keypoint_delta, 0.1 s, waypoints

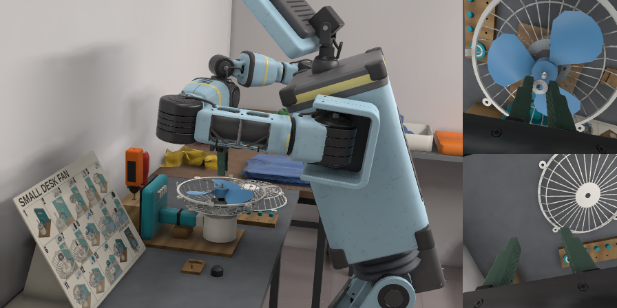R -18 502 2187, 0 100 1, 98 0 -20, 52. L 1 520 1776, 3 99 14, -20 14 -97, 18. Base. Camera 734, 1 26 97, 100 -5 0

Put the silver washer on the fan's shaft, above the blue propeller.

R499500500502501502501500500 L500516500501498507497502489 B500500500
